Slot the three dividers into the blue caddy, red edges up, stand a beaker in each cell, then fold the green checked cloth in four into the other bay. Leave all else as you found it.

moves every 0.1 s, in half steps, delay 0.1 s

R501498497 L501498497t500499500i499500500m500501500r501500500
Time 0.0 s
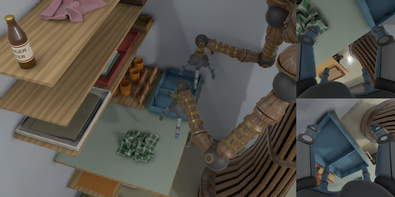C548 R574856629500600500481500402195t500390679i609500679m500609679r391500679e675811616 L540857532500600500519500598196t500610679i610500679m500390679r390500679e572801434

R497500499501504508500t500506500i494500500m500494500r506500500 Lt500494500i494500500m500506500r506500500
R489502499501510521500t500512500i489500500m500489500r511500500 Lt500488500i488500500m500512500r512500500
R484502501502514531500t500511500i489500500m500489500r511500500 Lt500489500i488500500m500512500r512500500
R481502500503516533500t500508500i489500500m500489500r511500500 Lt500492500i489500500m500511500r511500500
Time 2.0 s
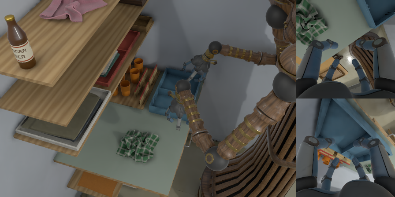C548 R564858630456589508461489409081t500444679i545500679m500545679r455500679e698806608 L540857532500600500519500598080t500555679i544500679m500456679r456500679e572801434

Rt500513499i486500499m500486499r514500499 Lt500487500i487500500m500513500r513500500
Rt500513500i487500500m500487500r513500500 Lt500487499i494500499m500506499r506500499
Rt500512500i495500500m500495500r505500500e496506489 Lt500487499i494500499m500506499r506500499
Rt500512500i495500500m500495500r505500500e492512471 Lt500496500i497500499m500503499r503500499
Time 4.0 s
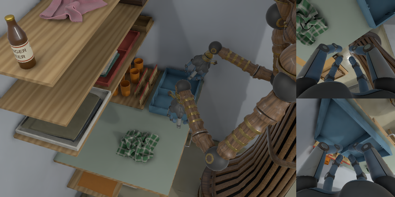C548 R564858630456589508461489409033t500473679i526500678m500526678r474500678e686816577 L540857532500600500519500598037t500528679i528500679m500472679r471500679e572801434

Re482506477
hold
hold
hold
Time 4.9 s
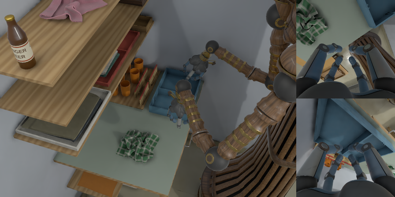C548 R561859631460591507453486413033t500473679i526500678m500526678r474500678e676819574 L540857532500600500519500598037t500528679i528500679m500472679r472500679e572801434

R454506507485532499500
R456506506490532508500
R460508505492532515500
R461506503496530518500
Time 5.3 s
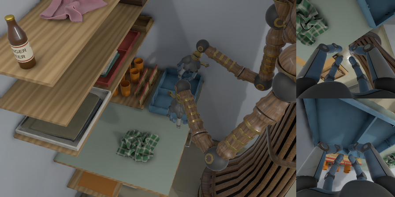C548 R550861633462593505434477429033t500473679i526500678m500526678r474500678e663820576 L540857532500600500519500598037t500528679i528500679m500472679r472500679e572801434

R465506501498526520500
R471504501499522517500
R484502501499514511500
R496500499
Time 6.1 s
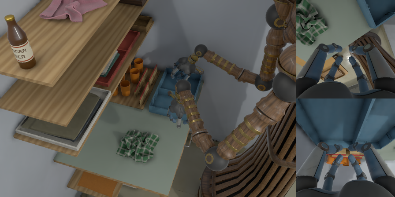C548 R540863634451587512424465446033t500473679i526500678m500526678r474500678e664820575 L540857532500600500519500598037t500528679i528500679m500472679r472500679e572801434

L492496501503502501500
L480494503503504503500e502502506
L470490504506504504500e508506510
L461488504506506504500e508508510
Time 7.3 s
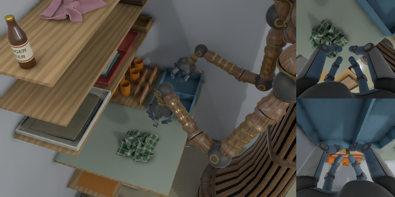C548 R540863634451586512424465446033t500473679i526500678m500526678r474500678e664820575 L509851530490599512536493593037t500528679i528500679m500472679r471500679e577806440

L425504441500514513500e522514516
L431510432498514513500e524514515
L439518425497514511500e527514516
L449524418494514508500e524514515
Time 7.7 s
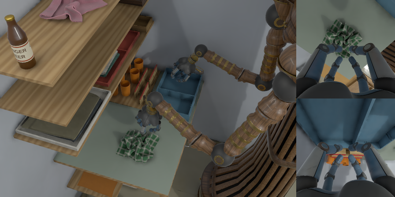C548 R540863634451586512424465446033t500473679i526500678m500526678r474500678e664820575 L490853516483597514548496588037t500528679i528500679m500472679r471500679e582809444

L458530413492512507500e523514513
L468534410492512507500e525512513
L476538409491512505500e527512510
L487540411491512503500e525510511
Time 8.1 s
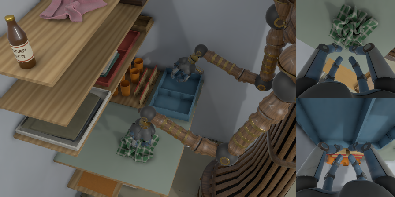C548 R540863634451586512424465446033t500473679i526500678m500526678r474500678e664820575 L481860496480597512557502582037t500528679i528500679m500472679r471500679e588811446

L495540415492512501500e522510510
L503540421492510501500e519508506
L506538429492510501500e516506505
L509534438491508499500e515504506
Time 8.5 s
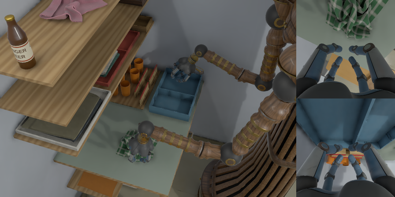C548 R540863634451587512424465446033t500473679i526500678m500526678r474500678e664820575 L479868480481598509563505577037t500528679i528500679m500472679r471500679e593814448

L512528448493506498500e510504505
L512524460495506497500e509504503
L509518470496504499500
L506508481
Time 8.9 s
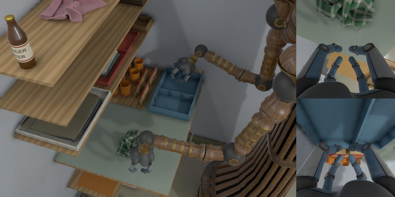C548 R540863634451586512424465446033t500473679i526500678m500526678r474500678e664820575 L482876467483598505568508573037t500528679i528500679m500472679r471500679e596815449

L504502492498502501500
hold
hold
L502498499
hold
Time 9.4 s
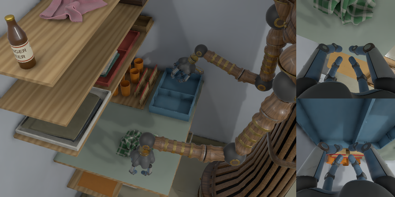C548 R540863634451586512424465446033t500473679i526500678m500526678r474500678e664820575 L482877466483598504569509572037t500528679i528500679m500472679r471500679e597815449

R502496499 L502496499
R502486499e496488499 L502486499e494486502
R502468499e496470499 L502468499e494468502
R502456499e496460499 L502454499e494456500
R502452499e494458502 L502452499e493456498
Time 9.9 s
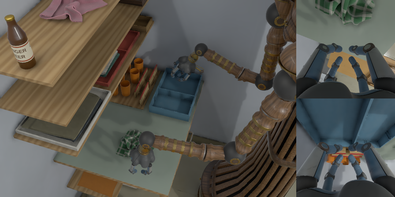C548 R540860634451586512424465446033t500473679i526500678m500526678r474500678e664817575 L482874466483598504569509572037t500528679i528500679m500472679r471500679e597812449

R502454499e494460502 L502454499e494458500
R502464499e496460501 L502464499e496458499
R503480501e498472501 L502482499e496470499
hold
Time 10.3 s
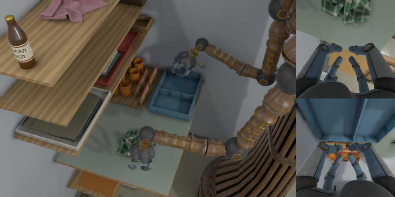C548 R540850634451587512424465446033t500473679i526500678m500526678r474500678e664808575 L482864466483598504569509572037t500528679i528500679m500472679r471500679e597803449

R502500499
hold
hold
hold
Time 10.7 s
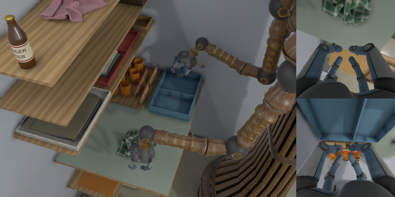C548 R540849634451587512424465446033t500473679i526500678m500526678r474500678e664807575 L482863465483598504569509572037t500528679i528500679m500472679r471500679e597802449

B504502499
B512508497
L500500500 B523515493
B533522491
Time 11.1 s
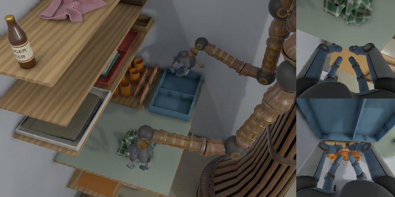C548 R539849634451586512424464446033t500473679i526500678m500526678r474500678e662807574 L480863466483598504569509572037t500528679i528500679m500472679r471500679e594802449

B540526489
B544528488
B544529488
B541527488
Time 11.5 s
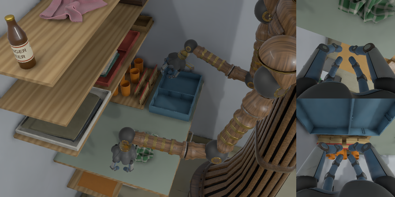C548 R521849629452587514421465449033t500473679i526500678m500526678r474500678e645807567 L456864464483598505572509569037t500528679i528500679m500472679r471500679e574802444

B536523489
B529518492
B519512495
B508506498
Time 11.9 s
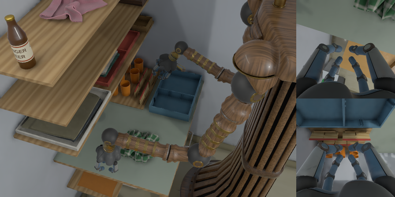C548 R508849627452587516420465452033t500473679i526500678m500526678r474500678e630807560 L438864463484598506574509567037t500528679i528500679m500472679r471500679e554802439

hold
hold
hold
hold
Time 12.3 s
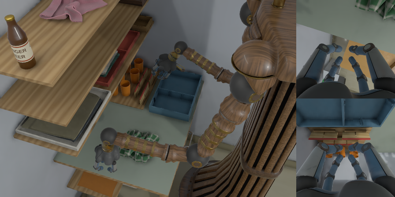C548 R509849627452586516420464452033t500473679i526500678m500526678r474500678e628807559 L438863463483598506574509567037t500528679i528500679m500472679r471500679e552802439

hold
hold
hold
hold
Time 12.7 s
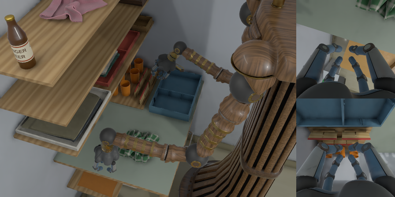C548 R508849627452587516420465452033t500473679i526500678m500526678r474500678e627807559 L437863463483598505574509567037t500528679i528500679m500472679r471500679e551802439

hold
R485520506
R465542515
R440542523500502500500
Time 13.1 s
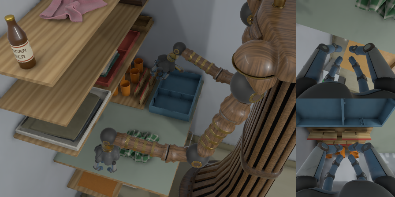C548 R506852628452587516420465452033t500473679i526500678m500526678r474500678e626807559 L438863463483598505574509567037t500528679i528500679m500472679r471500679e552802439

R423534528
R416530528498500496500
R424534525497500488500
R441550520495500478500
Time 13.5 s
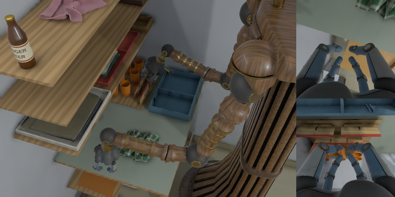C548 R489861634455588514419466453033t500473679i526500678m500526678r474500678e610807565 L438863463483598505574509567037t500528679i528500679m500472679r471500679e552802439

R458566513491500473500
R467556509493500477500
R473534509495500483500
R487514505498502490500
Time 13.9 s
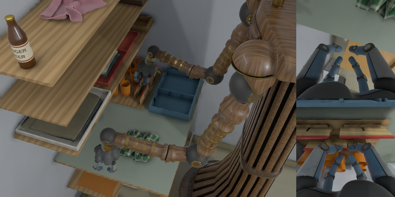C548 R479874637471595509414478454033t500473679i526500678m500526678r474500678e589803572 L438863463483598505574509567037t500528679i528500679m500472679r471500679e552802439

hold
hold
R501496497
hold
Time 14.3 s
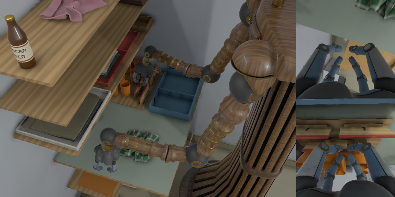C548 R478875637474596509413480455033t500473679i526500678m500526678r474500678e584801573 L438863463483598505574509567037t500528679i528500679m500472679r471500679e552802439

hold
R500498500
R501498502
hold
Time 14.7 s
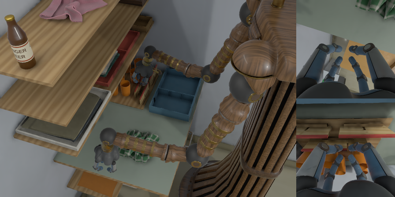C548 R478875637474596509413480455033t500473679i526500678m500526678r474500678e584801573 L438863463483598505574509567037t500528679i528500679m500472679r471500679e552802439

R502498499
hold
hold
R498512501t500505500i496500500m500496500r504500500
R496526502500498500500
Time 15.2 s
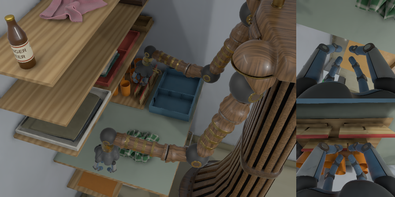C548 R478876637474596509413480455033t500474679i526500678m500526678r474500678e584801573 L438863463483598505574509567037t500528679i528500679m500472679r471500679e552802439

R498528501t500505500i496500500m500496500r504500500
R500522500t500505500i495500500m500495500r505500500
R504512498t500505500
R509504496t500505500i495500500m500495500r505500500
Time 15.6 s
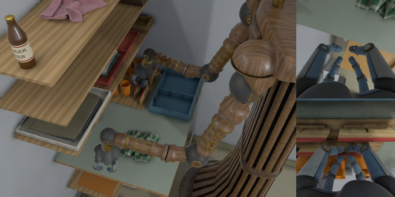C548 R477881638474596508413480454022t500480679i522500679m500522679r478500679e582801574 L438863463483598505574509567037t500528679i528500679m500472679r471500679e552802439

R513498495t500505500i495500500m500495500r505500500
R513498495t500506500i495500500m500495500r505500500
R507498497t500500499i495500500m500499500r501500500
R504494498i494500500
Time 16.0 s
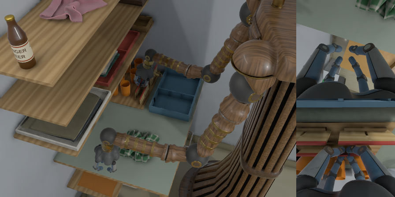C548 R479882637474596509413480454012t500485680i516500679m499517680r483501680e584801573 L438863463483598505574509567037t500528679i528500679m500472679r471500679e552802439

R507474497501500502500i494500500
R517448495502500506500t500507498i493500496m501491496r509499496
R527424491508500518500t500515493i482501487m501479488r521499488
R536412487510500528500t500522488i472501478m501470480r531499480
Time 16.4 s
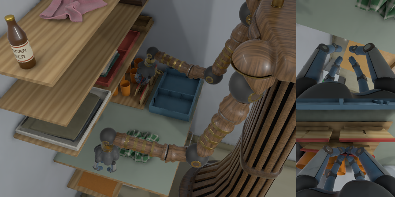C548 R481874636470595510414478454009t500486679i512499680m498515679r484501679e588803572 L437863463483598505574509567037t500528679i528500679m500472679r471500679e552802439

R553422482508500529500t500522486i470501478m503471480r530498479
R569442478507498521500i472501479m503473481
R580468473505494511500
R582488468503490501500r529496480
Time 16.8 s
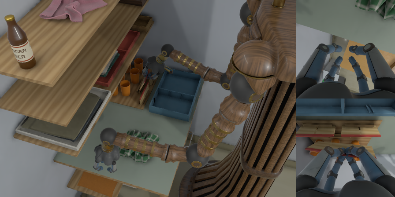C548 R493859632454587516420466451004t500488678i511499678m498512677r487502678e610807565 L438863463483598506574509567037t500528679i528500679m500472679r471500679e552802439

R568498470502480495500
R549500471504468490500
R537500474505464487500
R533500475505464487500t500521486i473502480m504473481r529495480
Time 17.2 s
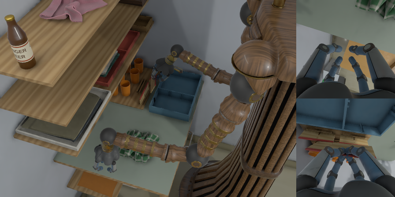C548 R506858625456589510428472436004t500488678i511499678m498512677r487502678e624807560 L438863463483598505574509567037t500528679i528500679m500472679r471500679e552802439

R533500475505464487500
R534500473505464487500
R533498471504466488500
R532498472504466488500
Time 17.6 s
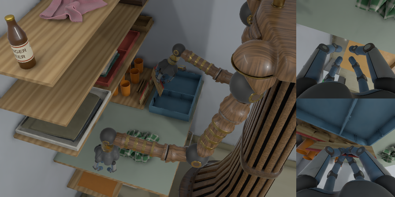C548 R513858620462592504444480420004t500488678i511499678m498512677r487502678e626807560 L438863463483598505574509567037t500528679i528500679m500472679r471500679e552802439

R532498474505464487500
R532498474506464489500i473503481m505473482r529494480
R532498474506466489500
R532500474505466487500
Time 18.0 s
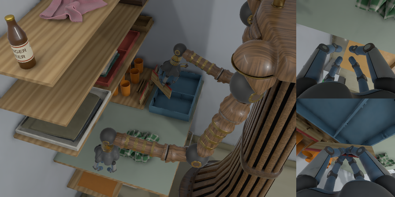C548 R520858613470595499466488407004t500488678i511499678m498512677r487502678e629807560 L438863463483598505574509567037t500528679i528500679m500472679r471500679e552802439

R532498474505464487500
R532498472505464487500t500522485i474503481r529493480
R532498472505466487500
R532498472505466487500
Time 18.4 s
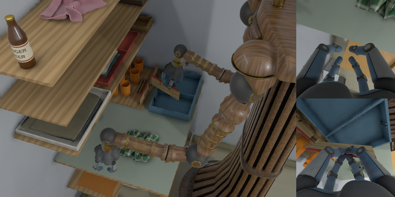C548 R527858607480598497492495401004t500488678i511499678m498512677r487502678e631806560 L438863463483598505574509567037t500528679i528500679m500472679r471500679e552802439

R532500474505466487500
R532500474505466487500m506474482r528492480
R532498472504464490500
R532500472504464490500
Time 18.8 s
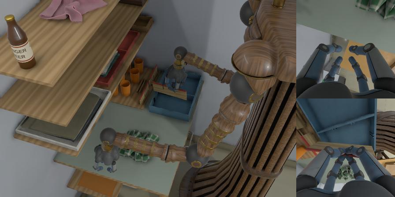C548 R535858601491600497521499402004t500488678i511499678m498512677r487502678e635806560 L438863463483598505574509567037t500528679i528500679m500472679r471500679e552802439

R532510474505466487500
R529520475506470489500
R517532484503482492500t500523484i474504481r528491480
R508540492
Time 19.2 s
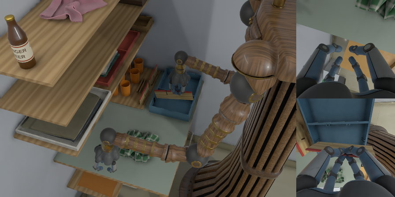C548 R541862595500600500544500410004t500488678i511499678m498512677r487502678e639805561 L438863463483598505574509567037t500528679i528500679m500472679r471500679e552802439

R502526499
hold
hold
Ri475504482m507475483r528490480
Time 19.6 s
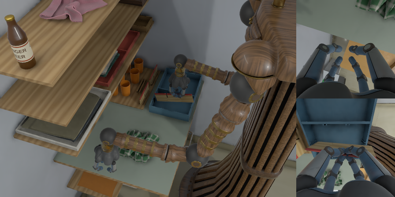C548 R542866595501600500545500411004t500488678i511499678m498512677r487502678e640805561 L438863463483598505574509567037t500528679i528500679m500472679r471500679e552802439

hold
hold
hold
hold
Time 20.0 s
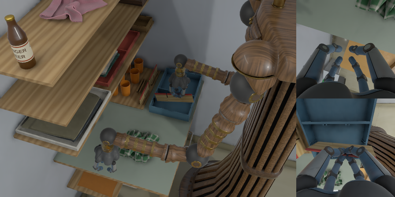C548 R542866595501600500545500411004t500488678i511499678m498512677r487502678e640805561 L438863463483598505574509567037t500528679i528500679m500472679r471500679e552802439

hold
Rt501524483i475505483m508475483r528489480
hold
hold
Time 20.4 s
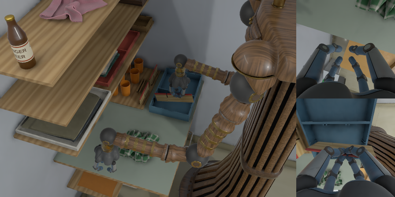C548 R542866595501600500545500411004t500488678i511499678m499512677r487502678e640805561 L438863463483598505574509567037t500528679i528500679m500472679r471500679e552802439

hold
R504492500500502511500
R507488501501504523500
R509494501503504527500
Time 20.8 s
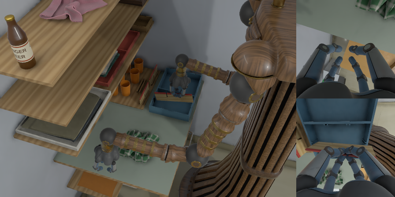C548 R542865595495600500544502410004t500488678i511499678m499512677r487502678e642804561 L437863463483598505574509567037t500528679i528500679m500472679r471500679e552802439

R509502501504502526500
R506508500505500522500
R504510498505500517500t501524482i476506483r527488480
hold
